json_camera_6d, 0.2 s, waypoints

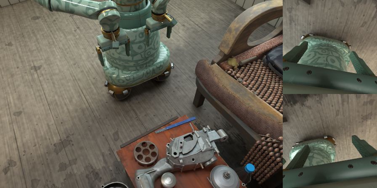R -113 -156 926, 3 62 79, -87 40 -29, 110. L 82 -269 1054, 3 62 79, -87 40 -28, 110. Camera 907, -3 -62 -79
{"right": {"position": [-0.113, -0.156, 0.926], "rotation": [0.495, 0.675, -0.547, -0.869, 0.405, -0.286], "gripper": 0.110}, "left": {"position": [0.082, -0.269, 1.054], "rotation": [0.494, 0.677, -0.546, -0.869, 0.405, -0.285], "gripper": 0.110}}

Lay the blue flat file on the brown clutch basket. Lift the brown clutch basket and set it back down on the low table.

{"right": {"position": [-0.113, -0.143, 0.945], "rotation": [0.495, 0.675, -0.547, -0.869, 0.404, -0.286], "gripper": 0.110}, "left": {"position": [0.083, -0.256, 1.071], "rotation": [0.494, 0.676, -0.547, -0.869, 0.405, -0.285], "gripper": 0.110}}
